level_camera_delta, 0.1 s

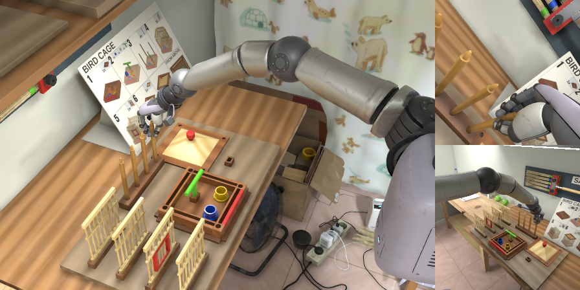R -168 874 1019, 0 100 1, -92 0 40, 3, tips 13 30 104, 19 44 104, 5 48 106, -8 31 52. Base. Camera 1019, 0 67 74, 100 0 0

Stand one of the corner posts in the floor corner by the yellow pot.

R500482500500500500497t500509497i500497500m500495498r500500500 B500500500
